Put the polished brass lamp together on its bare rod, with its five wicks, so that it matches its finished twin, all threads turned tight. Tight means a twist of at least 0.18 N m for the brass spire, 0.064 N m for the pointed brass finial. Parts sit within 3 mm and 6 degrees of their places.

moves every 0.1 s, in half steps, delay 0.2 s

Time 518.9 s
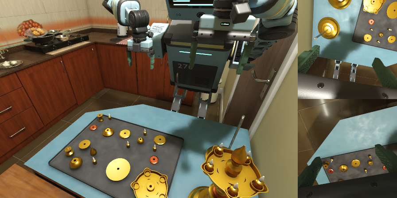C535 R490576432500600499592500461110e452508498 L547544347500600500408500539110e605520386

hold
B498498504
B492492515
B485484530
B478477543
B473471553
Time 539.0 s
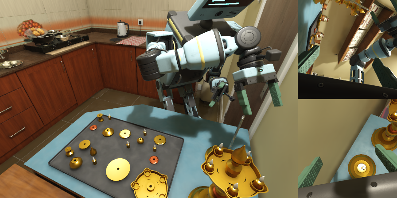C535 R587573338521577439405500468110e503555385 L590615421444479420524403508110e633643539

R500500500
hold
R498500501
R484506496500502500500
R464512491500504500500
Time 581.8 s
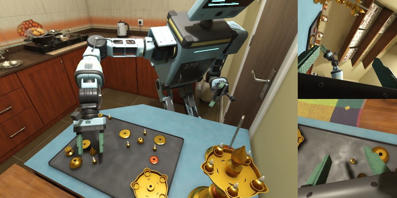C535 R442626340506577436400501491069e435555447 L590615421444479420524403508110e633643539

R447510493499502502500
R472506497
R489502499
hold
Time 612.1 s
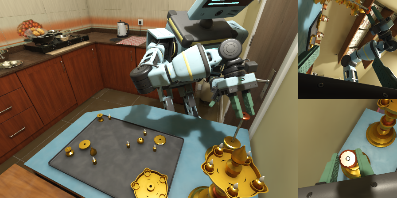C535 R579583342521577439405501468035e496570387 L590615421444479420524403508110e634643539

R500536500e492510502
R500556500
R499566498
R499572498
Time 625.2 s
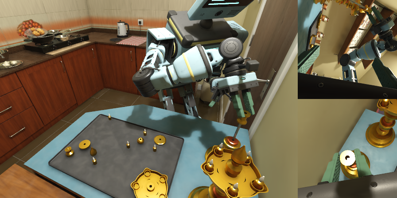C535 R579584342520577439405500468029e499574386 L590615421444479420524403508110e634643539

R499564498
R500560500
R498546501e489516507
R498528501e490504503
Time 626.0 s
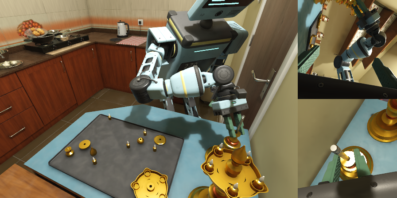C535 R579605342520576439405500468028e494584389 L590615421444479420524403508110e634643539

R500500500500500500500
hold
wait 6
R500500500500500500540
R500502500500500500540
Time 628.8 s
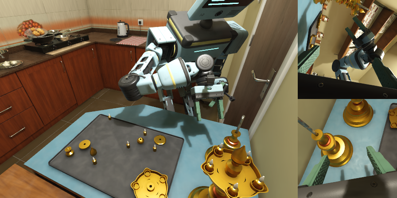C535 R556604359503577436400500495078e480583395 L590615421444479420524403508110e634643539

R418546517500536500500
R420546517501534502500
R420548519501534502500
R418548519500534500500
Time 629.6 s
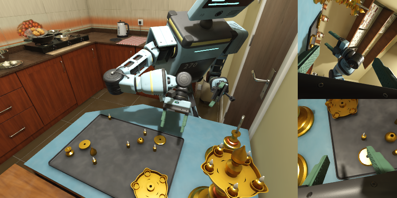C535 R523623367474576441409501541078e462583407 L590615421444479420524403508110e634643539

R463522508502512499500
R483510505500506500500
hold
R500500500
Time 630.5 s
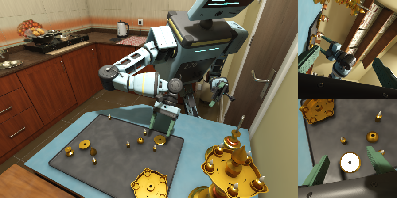C535 R512630369466577445415500552078e454582414 L590615421444479420524403508110e634643539

R502560499e508516498
R502550499
R502534499
hold
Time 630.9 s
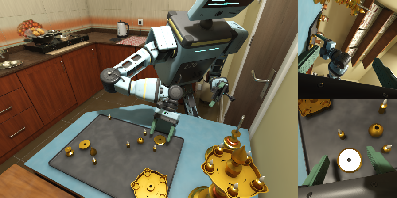C535 R512641369466577445415500552078e456586413 L590615421444479420524403508110e634643539

R500504500
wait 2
R500500500499500498460
R501500502499500498460
R501500502499500498460
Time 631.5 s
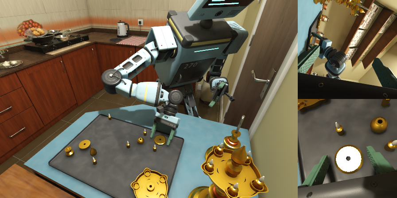C535 R513644369466576445415499552078e456587414 L590615421444479420524403508110e634643539

R502498499500500500460
R502500499500500500490
R502496499500500500490
R500482500500500500490
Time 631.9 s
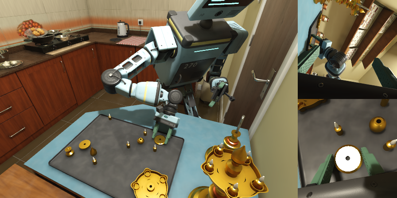C535 R513643370466576445415500552056e456587414 L590615421444479420524403508110e634643539

R499462498
R500436500
R504416499500498500500
R515408494500492500500
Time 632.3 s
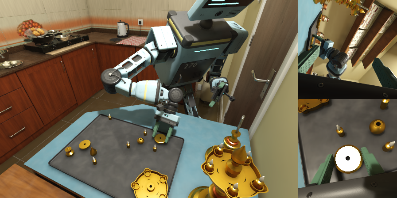C535 R513640369466577445415500552056e456585414 L590615421444479420524403508110e634643539

R531410486500484500500
R552418476500478500500
R569426470500474500500e543494458
R578432465500472500500e549490452
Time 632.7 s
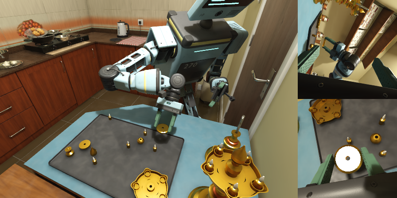C535 R516621368470577443412500547056e456580411 L590615421444479420524403508110e634643539

R580434465498470501500
R580432465498466501500
R580432467499466498500
R580432467499468498500
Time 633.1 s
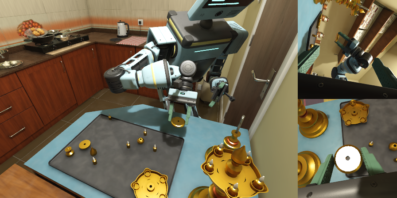C535 R532606361482577439404500528056e466579402 L590615421444479420524403508110e634643539

R580432467500468500500
R580434467500466500500
R580434467498466499500
R580438467498468499500
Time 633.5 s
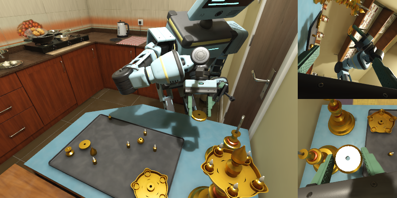C535 R549592354498577436400500503056e478575394 L590615421444479420524403508110e634643539

R579448469499472498500
R573472471499476498500
R565494473498480501500
R552506478498486501500
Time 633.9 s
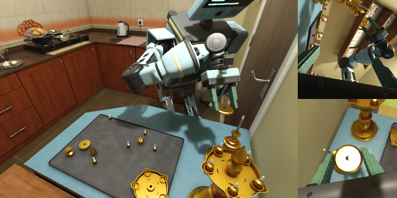C535 R567579347513577438402500480056e490570388 L590615421444479420524403508110e634643539

R539508484499490498500e521498494
R523506492
hold
hold
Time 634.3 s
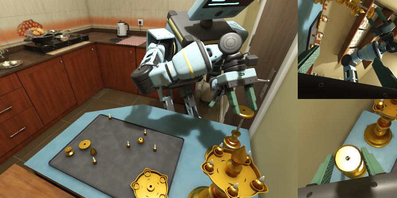C535 R579579342520577439405500468056e498569386 L590615421444479420524403508110e634643539

hold
hold
R498500501
R498504501
R498508501
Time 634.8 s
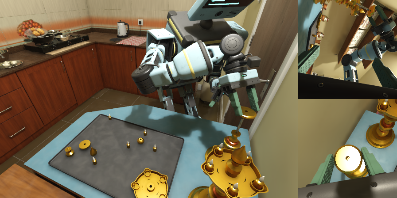C535 R579579342521577439405500468056e498570386 L590615421444479420524403508110e634643539

R498510501
R500510500
R500510500
R500510500
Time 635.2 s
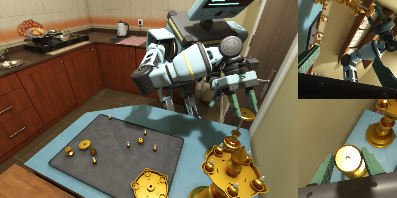C535 R579581342521577439405500468056e498570386 L590615421444479420524403508110e634643539

hold
hold
hold
R500512500
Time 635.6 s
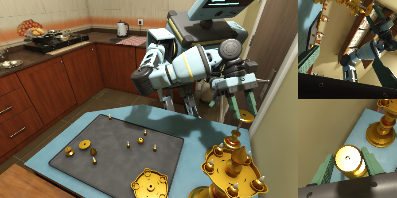C535 R579583342521577439405500468056e497572386 L590615421444479420524403508110e634643539

R500528500
R500546500
R500556500
R498558501
R498552501
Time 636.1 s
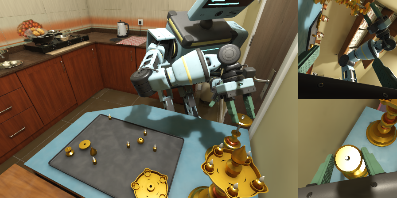C535 R579589342521577439405500468056e496574387 L590615421444479420524403508110e634643539

R498538501
R500524500
R500510500
hold
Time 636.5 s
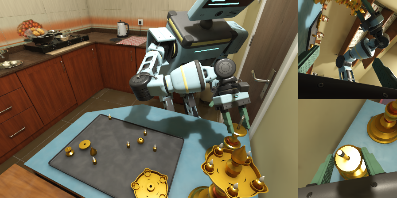C535 R579600342521577439405501468056e494580388 L590615421444479420524403508110e634643539

hold
R500500500500500500515
hold
hold
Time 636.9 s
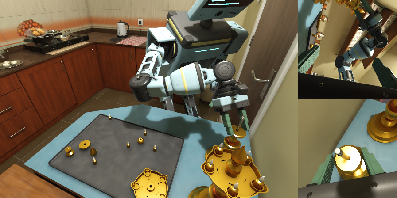C535 R579601342521577439405500468056e494581389 L590615421444479420524403508110e634643539

R500500500
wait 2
R499498502
R495488514
R491478527
R484464543500502500500
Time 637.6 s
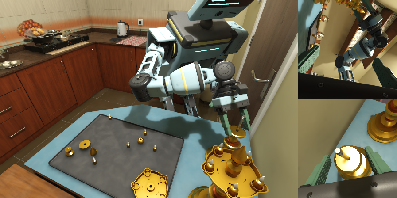C535 R579601342521577439405500468071e494581389 L590615421444479420524403508110e634643539

R473456557501506502500
R451468556501510502500
R430494547500516500500e447490518
R411522532500524500500
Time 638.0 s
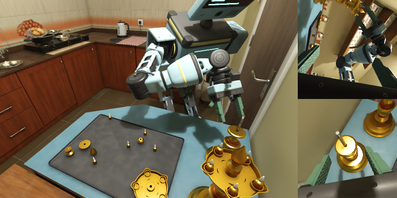C535 R572592354518577438404500472071e490577389 L590615421444479420524403508110e634643539

R404540519501530502500
R400548512502532501500
R402548511502530499500
R400548514500532500500
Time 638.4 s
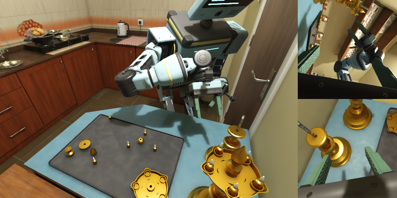C535 R555598358507576436401500489071e479578394 L590615421444479420524403508110e634643539

R400548514501532502500
R400548514501532502500
R402548513500532500500
R403548515500532500500
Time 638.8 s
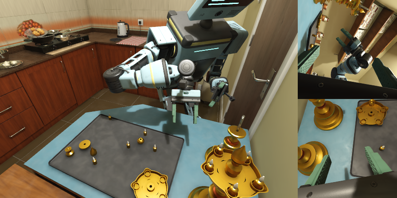C535 R534608361492577436401500512071e464579404 L590615421444479420524403508110e634643539

R403546515500530500500
R405546515500528500500
R407544514500526500500
R412542513502524499500
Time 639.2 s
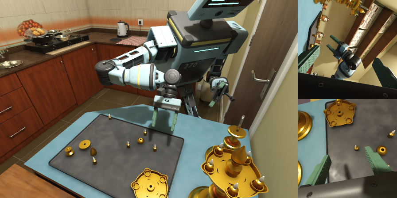C535 R510620364477576440407501537071e448574419 L590615421444479420524403508110e634643539

R419540513502520499500
R437532510501516502500
R454520508501510502500
R478510504500504500500
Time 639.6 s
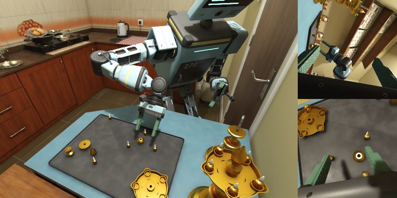C535 R494628367469577444413500549071e443568427 L590615421444479420524403508110e634643539

R492504500
hold
hold
R500514500500500500482
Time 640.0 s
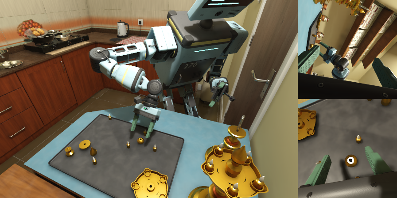C535 R489630367467577445415500552071e441565430 L590615421444479420524403508110e634643539

R500528500
R500544500
R500552500
R500548500
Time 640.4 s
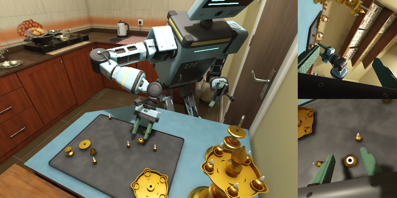C535 R489634367467577445415500552053e441566429 L590615421444479420524403508110e634643539

R502534501
R500516500
R500504500
hold
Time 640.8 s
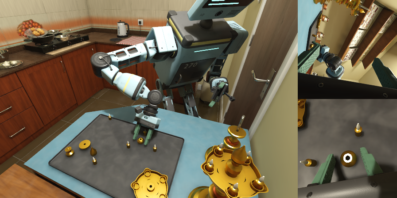C535 R490643367467577445415500552053e443571428 L590615421444479420524403508110e634643539

hold
R500500500500500500460
R501500502500500500460
R501500502500500500460
R500500500500500500466
R500500500
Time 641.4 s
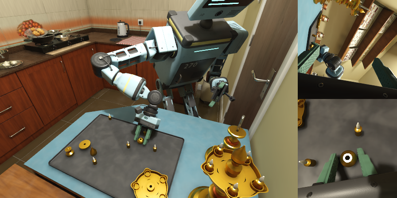C535 R490643367467577445415500552034e443571427 L590615421444479420524403508110e634643539

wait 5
R500490500
R500472500
R500448500
R501424502
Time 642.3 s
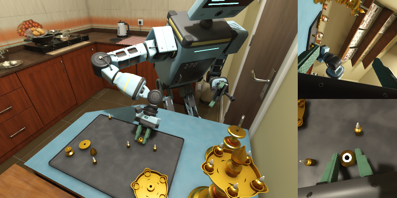C535 R490641367467577445415500552033e443571428 L590615421444479420524403508110e634643539

R514410496500494500500
R532410489500488500500
R555420481500484500500
R576434476500480500500
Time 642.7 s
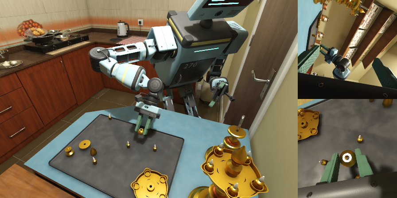C535 R492625367468577444413500549033e441565430 L590615421444479420524403508110e634643539

R590444472500476500500e542536437
R594448471500474500500e547530434
R594446471498472501500e553526434
R594448471498472501500e558522435
